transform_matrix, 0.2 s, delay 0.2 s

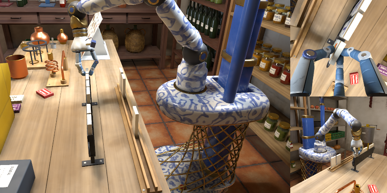R 544 -3 159, -7 32 -95, 100 3 -6, 12, tips 0 -18 147, 8 8 144, -8 8 144. Base. Camera 518 970 577, -21 -85 -48, -98 21 5
matrix: -0.011 0.998 -0.067 0.544 0.948 0.032 0.315 -0.003 0.317 -0.060 -0.947 0.159; gripper: 0.012; thumb: 0.000 -0.018 0.147; index: 0.008 0.008 0.144; middle: -0.008 0.008 0.144
base: 0.000 0.000 0.000

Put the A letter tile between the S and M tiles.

matrix: -0.011 0.998 -0.066 0.534 0.948 0.032 0.315 -0.010 0.317 -0.059 -0.947 0.197; gripper: 0.037; thumb: 0.000 -0.027 0.146; index: 0.023 0.013 0.146; middle: -0.021 0.014 0.146
